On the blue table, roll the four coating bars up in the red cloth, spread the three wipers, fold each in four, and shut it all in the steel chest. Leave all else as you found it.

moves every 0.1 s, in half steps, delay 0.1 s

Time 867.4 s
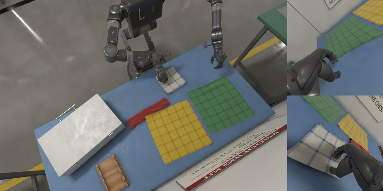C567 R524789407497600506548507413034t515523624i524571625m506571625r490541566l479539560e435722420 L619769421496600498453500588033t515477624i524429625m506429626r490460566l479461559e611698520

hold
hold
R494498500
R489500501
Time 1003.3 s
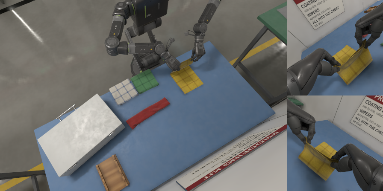C567 R550762411524597510568491427000t515537625i526549625m507552627r490543556l478542551e443711426 L581763427479597486475509596000t516463626i526453625m507452626r490457556l478458551e619691523

R517512462510504506500 L522510466510498506500
R516516466510504506500 L519516469509498505500
R516516466509502505500 L517518468510498504500
R516518466508502507500 L519518469510498504500
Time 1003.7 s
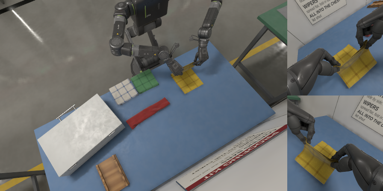C567 R554765404520596518567500425000t515537625i526548625m507552627r490543556l478542551e450712426 L585765420475597493473500596000t516463626i526453625m507452626r490457556l478458551e616695517

R513520466508502507500 L517518468509498505500
R515520468510504506500 L519520469509496505500
R513522469509504505500e537510503 L519522469509496505500
R513524469509504505500 L518524470509496505500
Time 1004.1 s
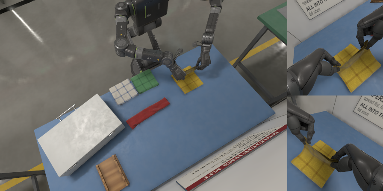C567 R557769398516596524565508425000t515537625i526548625m507552627r490543556l478542551e458715426 L588770413471596499471492596000t516463626i526453625m507452626r490457556l478458551e613701511

R512528471509504505500 L516526472509496505500
R512532471509504505500 L515530473509496505500
R511532472507504504500 L518530473509496505500
R511530472507504504500 L517530475509496505500
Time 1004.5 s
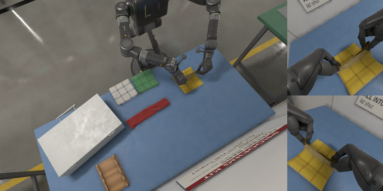C567 R560775392514594530563515424000t516538625i526548625m507552627r490543556l478542551e466719427 L591775407467594504469485594000t516463626i526453625m507452626r490457556l478458551e608709504

R508524478507502504500 L511524481506498505500
L505510491
L503500500
hold
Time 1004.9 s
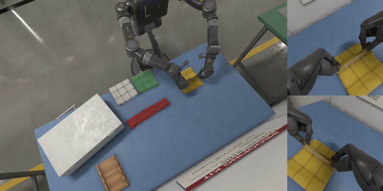C567 R562779388512593534562520424000t516538625i526549625m507552626r490543556l478542551e471721429 L593779403464593508469480593000t516463626i526453625m507452626r490457556l478458551e605714500

hold
R497498500
R500504497500502500500 L503504500500498500500
R504514490504504501500 L505512494503496503500
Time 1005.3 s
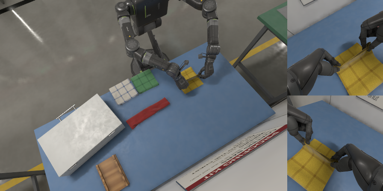C567 R562779388513593534562519424000t516538625i526549625m507552626r490543556l478542551e472721429 L593779404465593507469481593000t516463626i526453625m507452626r490457556l478458551e605714500

R506520484506506502500 L508520488506496502500
R507524482507506504500 L510524485507496504500
R506522484506506502500 L509522487505494504500
R504516490504506501500 L507516492503494503500
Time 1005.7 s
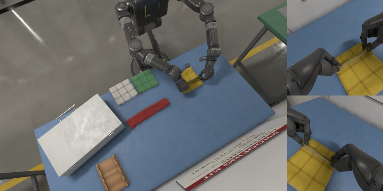C567 R564784385512592538558524422000t517539625i526549625m507550626r490543556l478542551e480725432 L595784401462592510466476591000t516463626i526453625m507452626r490457556l478458551e598719495

R501510496503504500500 L504510498503494503500
R498508499503504500500 L503506500503494503500
R500508497503506500500 L503508500
R500508494503506500500 L501510498502496501500
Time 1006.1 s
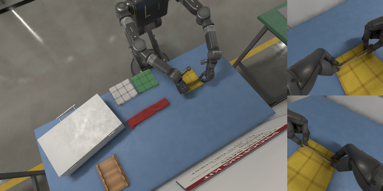C567 R564786383513591540556526421000t517539625i526549625m507550626r490543556l478542551e484726433 L596787399460591510463473589000t516463626i526453625m507452626r490457556l478458551e595722493

R501506496502504501500 L503508500502496501500
hold
hold
Lt503465484
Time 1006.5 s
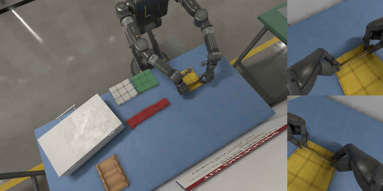C567 R565788382514590540554527420000t517539625i526549625m507550626r490543556l478542551e487727435 L596788398459590510462472588000t516463626i526453624m507452626r490457556l478458551e592724491

hold
hold
Rt501524490i495491496m499490494r500499502l500500501 L500496503t502473489i495508497m498509494r500500502l500501501
R499496502498500499500t499508496i498502500m500502498r500496504l500499503 L500496500497500500500t500490495i498496500m499497497r500501504l501501503
R498494499497500497500t498495499i498509500m499511499r500498508l500499505 L500494500t499504498i499488501m499488499r500502508l501502507
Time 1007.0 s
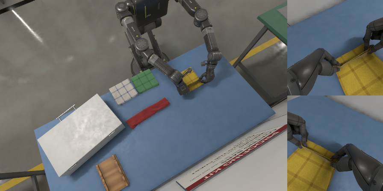C567 R565788382514591540554527420000t517539625i526552626m508551625r490541558l478541552e486727435 L596788398459591510462473588000t516462626i525451625m508450625r490458558l478459552e592724491

R498494499t498492500i498512500m499512500r500499505l500499504 L502494501496500499500t499507499i499489500m499487500r500501505l501502507
R500494500497500497500t498490500i499511499m499510501r500500503 L500494500t500509500i499485499m499488501
R504494501497500497500t500498500i499503499m500501500r500500502l500500502 L500494500496500499500t500502501i499496500m499499501r500500502
R503494497495500496500t500496500i500504500m500503500r500500502 L500494497494500498500t500504500i499495500m500497500l500500501
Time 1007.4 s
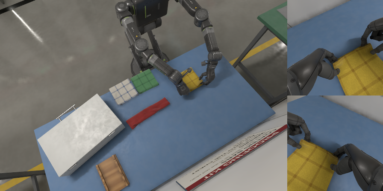C567 R565787381516591538554524419016t515532624i524563625m506563625r490540564l478540557e486727434 L597788397459591508462475589017t515469624i524437625m506437625r490459563l479461559e593724492

R505494494495500496500t500496500m500503500r500500502 L504494493493498496500t500504500i500497500m500496500r500500502
R505496491493500496500m500504500r500500502l501500501 L505494491493500496500m500496500
R507496492493500496500l501499502 L504496490493500496500r500501501
R504496490494500495500i500501500l501499501 L505496491493500496500
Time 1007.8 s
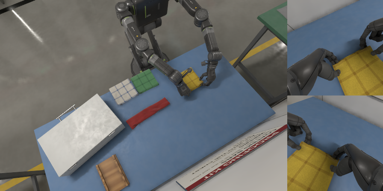C567 R567787379518592534554520418023t515528624i524566625m506566625r490540566l478540559e487727435 L599787395462592503461481590023t515472624i524434625m506434625r490459565l478461559e592724492

R504494490492500493500t500498500i500502500m500501500 L504496493493500496500t500501500i500499500m500499500
R505494491491500495500 L505492494490500496500
R504492493491500495500l500500501 L504490493490500496500m500499500
R505490494491500492500 L505490491490500496500
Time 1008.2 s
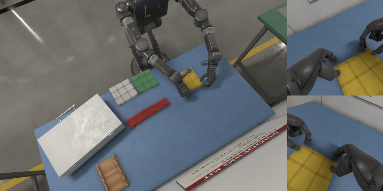C567 R568786376521593529555513418026t515526624i524567625m506567625r490540566l479539559e487727435 L600786392464593497460487591025t515473624i524433625m506433625r490460566l478461559e593724492

R504490493491500492500 L505490491488500495500
R502490491490500494500 L504490493488500495500
R505488494490500494500t500498500i500502500m500503500 L505488494490500494500t500502500i500498500m500498500
R499480510489502498500t500496500i500504500m500504500 L508480509494498492500t500505500i500496500m500496500e525472514
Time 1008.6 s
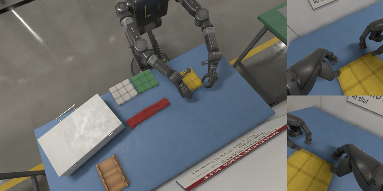C567 R570785373526594523556505417027t514526624i524568625m506568625r490540566l479539560e485728434 L601785389467594491460495592026t515474624i524433625m506432625r490460566l478461559e595724493

R491470529488504505500e446464474 L509470529498496487500t500504500
R485464542488504508500e443450474 L510464543499496486500
R485466548488502508500e458452482 L508466546499498486500
R486466546489502506500e465456488 L510466543499498486500
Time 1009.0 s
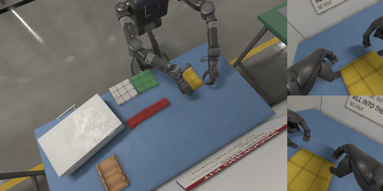C567 R568779380522597514554499416034t514522624i524571626m506571625r490540566l479539560e473719429 L604779396476596488458501591033t515477624i524429625m506429625r490460566l478461559e605711500

R487468542489504506500 L509468539500496487500
R491478526 L506478526501498490500
hold
R497498503500500500500 L497498503500500500500
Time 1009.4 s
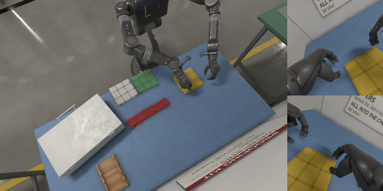C567 R566775385520598508552497415034t514522624i524571625m506571625r490540566l479539560e469713428 L606775401483598488457504590033t515478624i524429625m506429625r490460566l478461559e608703504

hold
hold
R501504527499502510500 L510488522501500496500t500504500i500496500m500496500e513492516
R502510549498504517500 L521480540499498492500t500505500i500495500m500495500e529490533
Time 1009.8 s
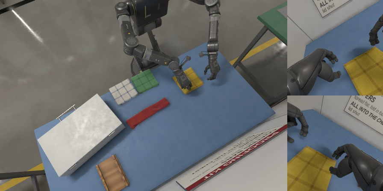C567 R566775386518598508552498415034t514522624i524571626m506571625r490540566l479539560e470713428 L606775402484598488457504590035t515478624i524428625m506428625r490460566l478461559e609702505

R505512565497504521500 L529476549499498489500e534488540
R505514562499504523500 L529478549499498489500e531490540
R503514561499504523500 L529476546501498490500e528488538
R501516557499504520500 L527478545501498490500t501502500i500498500m500498500
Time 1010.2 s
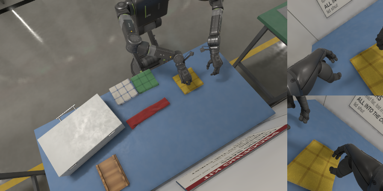C567 R566779399503600507549504413034t514522624i524571626m506571625r490540566l479539560e476709430 L613770412491599487456508589043t514482624i524424626m506424625r490460566l478461559e616699514

R499514544498502514500 L520480538499496489500t501506500i500495500m500495500
R496508529 L511480533496496489500m500495500
R493508520 L506482529496496489500e515494529
R493510518 L508484531496498489500t500501500e519508530
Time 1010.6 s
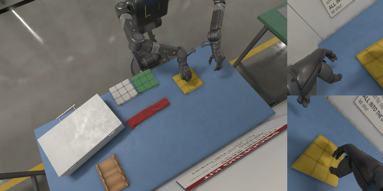C567 R566781406496600506548507413034t514522624i524571626m506571625r490540566l479539560e479709431 L617767419499599485454513588053t515488624i524420625m506419625r490460566l478461559e619696521

R496510517 L509482529496498489500
R496508517 L509482529496496489500
R494510519 L508482528496496489500
R493508518 L506484529497496492500t500502500i500497500m500498500
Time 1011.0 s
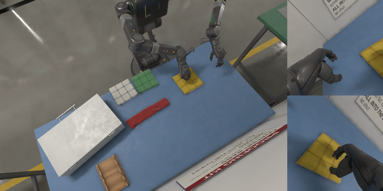C567 R565784409496600506548507413034t514522624i524571626m506571625r490540566l479539560e478710430 L619764424508598483453519586054t515488624i524419625m506419625r490460566l478461559e622696528

R495510512 L503486524495498493500t500503500i500496500m500497500
R496510505 L500488518494500495500
R499510502 L495488515494500495500
R499510502 L495488515494500498500
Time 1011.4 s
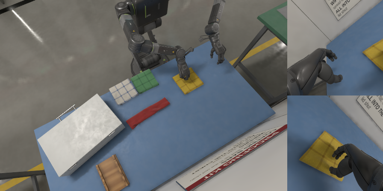C567 R565786410496600506548507413034t514522624i524571626m506571625r490540566l479539560e478711430 L620761428512597479453524585060t515490624i524416625m506416625r490460566l478461559e624696532

R497510500 L495488515494500498500
R497510500e506500502 L497488516494500498500
R497510500e509502502 L494488516494500495500
R499508502 L495490515494500495500
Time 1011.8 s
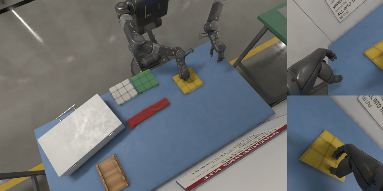C567 R565789410496600506548507413034t514522624i524571626m506571625r490540566l479539560e479712431 L620759431514596474454529584060t515490624i524416625m506416625r490460566l478461559e626696536

R496508502 L496494510
R497500500
Rt501500500
hold
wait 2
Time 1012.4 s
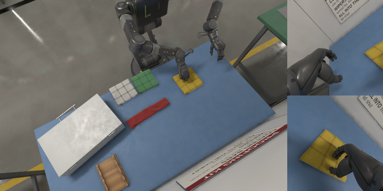C567 R565790410497600506548507413034t515522625i524571625m506571625r490540566l479539560e479713431 L620759432515595473454531583060t515490624i524416625m506416625r490460566l478461559e626697538

hold
L496498502
Rt500500501
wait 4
R489500506t500500499
R480500511
R467500519
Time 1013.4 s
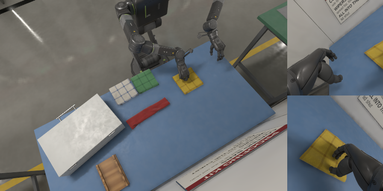C567 R563790411497600506548507413034t515523624i524572625m506571625r490540566l479539560e477712430 L620759432515595473454531583060t515490624i524416625m506416625r490460566l478461559e626697538

R459500523
R454500526
R454500526i499499500
R455500527e467490493
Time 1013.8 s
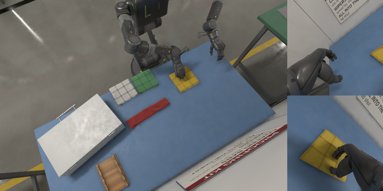C567 R555790416497600505548506413034t515522624i524572625m506571625r490540566l479539560e470711428 L620759432515595473454531583060t515490624i524416625m506416625r490460566l478461559e626697538

R455500527e468488494
R455500527m500501500 L497496500
R457500526
R457500526i501499500
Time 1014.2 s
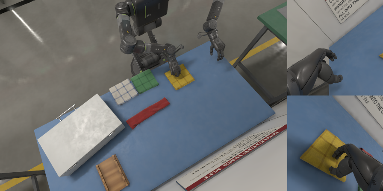C567 R547790421497600505548506413034t515522624i523571625m506572625r490540566l479539560e464709427 L620759432515595473454531583060t515490624i524416625m506416625r490460566l478461559e626697538

R454500526t500499501
R454500526
R455500527
R457500526e467494498
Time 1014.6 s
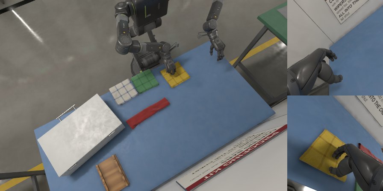C567 R538789427497600505548506413034t515522625i524571626m506572625r490540566l479539560e456709426 L620759432515595473454531583060t515490624i524416625m506416625r490460566l478461559e626697538

R457500526e472492499
R457500526m500500501
R455500527
R455500527t500500499i499500499
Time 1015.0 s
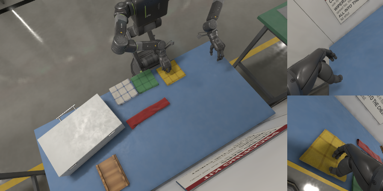C567 R530789432497600505548506413034t515522625i524571626m506572626r490540566l479539560e450708426 L620759432515595473454531583060t515490624i524416625m506416625r490460566l478461559e626697537

R457500526m500500499
R469500518
R480500511i500501501
R488500508i500502501
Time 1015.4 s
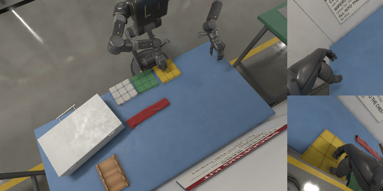C567 R523790435497600505548506413034t515522624i523571625m506572625r490540566l479539560e445709426 L619759432515595473454531583060t515490624i524416625m506416625r490460566l478461559e626697538

R489500509t500505500i500499500m500498500r500500499l500500499
Rt501509498i500496499m500496499r500500497l501500497
Rm500496499
Rt500504500m500497500r500500497l501500497
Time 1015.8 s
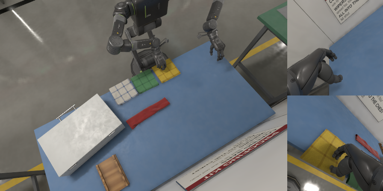C567 R522790436497600506548507413024t516529623i523569625m506568624r490540564l479539557e444709426 L620759432515595473454531583060t515490624i524416625m506416625r490460566l478461559e626697537

Rt500499501i500500501m500499501r500500497
Rt499492502i500503501m500504501r500500502l500500502
Ri501504501r500501503l500500502
Ri501504501m500504501
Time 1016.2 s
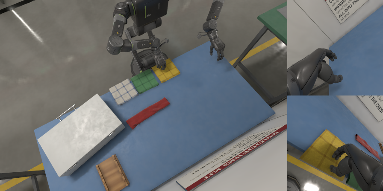C567 R522790436497600506548507413030t515524624i523569625m506570625r490540564l479539558e444709426 L619759432515595473454531583060t515490624i524416625m506416625r490460566l478461559e626697537

Ri501504501m500503501r500500502l500500502
hold
Rm500502500
R497498500i500503500 L499496502
R499488502e485520503 L497486503e508520509
R499472502i500503500e472538508 L497470503e511536515
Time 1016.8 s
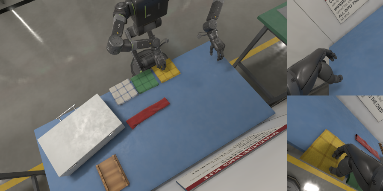C567 R522789436496600506548507413035t515522625i524572626m506572625r490540566l479539560e443710427 L619758432515595473454531584060t515490624i524416625m506416625r490460566l478461559e627698538

R498456499i501500500m500499500e468536512 L499454502e510534516
R497448500i500498500e471528515 L499444502e505526512
R499442502e478518516 L499440502e501516508
R499448502e484508515 L499448502e498504506
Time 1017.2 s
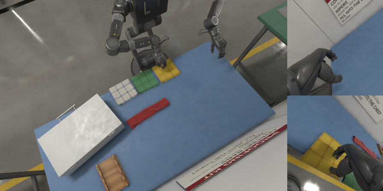C567 R522780436496600506548507413035t515522625i524572626m506572625r490540566l479539560e437716429 L619749432515595473454531583060t515491624i524416625m506416625r490460566l478461559e628704541

R499454502e490502515 L499456502e496498505
R499458502e491500513 L497458500e496498502
R499460502e493502515 L499460502e494502500
R499460502e493508518 L499458502e493506499
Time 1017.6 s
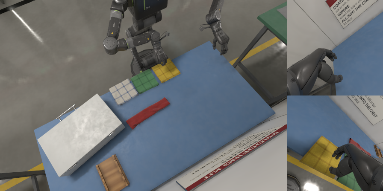C567 R522771436497600506548507413034t515522625i524572626m506572625r490540566l479539560e435716432 L619739432515595473454531583060t515491624i524416625m506416625r490460566l478461559e627703541

R499464502e494516522 L497464500e490512499
R499476502e495526524 L497476500e487522497
Re499528520 Le489526498
hold
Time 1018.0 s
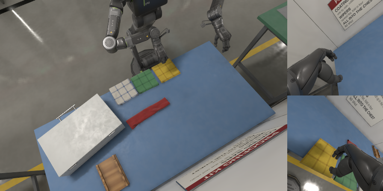C567 R522765436497600506548507413034t515522625i524572626m506572625r490540566l479539560e434720437 L619734432515595473454531583060t515491624i524416625m506416625r490460566l478461559e625707541

hold
hold
hold
R491486492492498493500t500498500i500502500m500502500 L496496507497506500500
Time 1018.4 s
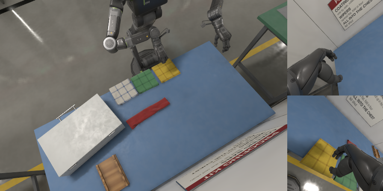C567 R522765436497600506548507413034t515522625i524572626m506572625r490540566l479539560e434721437 L619734432515595473454531583060t515491624i524416625m506416625r490460566l478461559e625708541

R486476480482494487500 L494494513497512500500
R483470474476492485500i500501500 L493494518496514499500
R483472477476492485500 L493494518496514499500
R481472476476492485500 L491496516496516499500
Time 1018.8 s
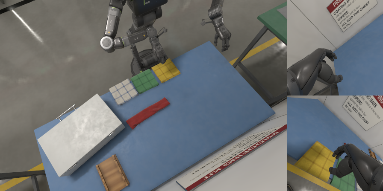C567 R520761432505600494551492415038t515521625i524573626m506574625r490540566l479539560e426719438 L618733434513594470461533586060t515491624i524416625m506416625r490460566l478461559e626707546

R483472474476492485500 L494494516496516499500
R484472473476492485500 L494494516496514499500
R484474473476492485500 L494494516496514499500
R484474473476492485500 L494496516496514499500
